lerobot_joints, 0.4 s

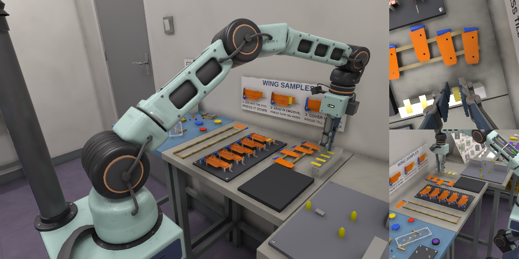R joints 7 54 -21 55 23 77 -115, 653 -155 41, 0 10 -99, 100 -1 0, 19. Torso joints 207. Base. Camera -116 -423 423, 59 71 -38, 75 -66 -7
{"j1.pos": 6.9, "j2.pos": 53.5, "j3.pos": -21.1, "j4.pos": 54.7, "j5.pos": 22.9, "j6.pos": 77.0, "j7.pos": -115.2, "grip.pos": 14, "t1.pos": 207.4, "forward.pos": 0.0, "left.pos": 0.0, "turn_left.pos": 0.0}

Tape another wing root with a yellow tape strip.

{"j1.pos": 6.8, "j2.pos": 53.0, "j3.pos": -21.0, "j4.pos": 55.7, "j5.pos": 23.0, "j6.pos": 76.1, "j7.pos": -115.4, "grip.pos": 7, "t1.pos": 207.4, "forward.pos": 0.0, "left.pos": 0.0, "turn_left.pos": 0.0}
